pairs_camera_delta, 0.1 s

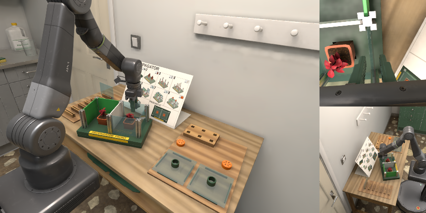R -134 9 971, -4 87 50, 22 -48 85, 24. Base. Camera 600, 4 -87 -50

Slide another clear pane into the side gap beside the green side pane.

position x=+0 y=+0 z=+0 rotation rx=+0.1 ry=+0.0 rz=+0.0 | base forward=+0 left=+0 turn_left=+0.0
